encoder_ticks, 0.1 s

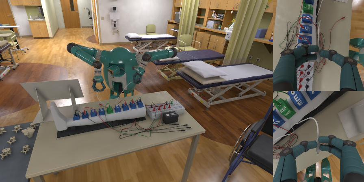R joints 119 50 -100 108 -82 64 -8, 460 -64 222, 21 4 -98, -4 -100 -5, 2, tips 0 -11 128, 12 8 130, -12 9 130. L joints 106 99 -82 127 -65 64 -101, 390 236 307, 22 -36 -91, -86 -51 -1, 2, tips 0 11 128, 12 -8 129, -12 -9 129. Torso joints 477. Base. Camera 1587 462 912, -86 -15 -49, -18 98 2
3402,2621,909,3278,1119,2781,1956,2,0,-11,128,12,8,130,-12,9,130,3255,3177,1117,3490,1308,2772,903,2,0,11,128,12,-8,129,-12,-9,129,477,0,0,2048

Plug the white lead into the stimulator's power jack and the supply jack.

3442,2704,931,3344,1125,2774,1802,0,0,5,117,12,-4,122,-12,-5,122,3235,3262,1132,3423,1390,2756,770,0,0,-5,117,12,5,121,-12,4,121,475,0,0,2048
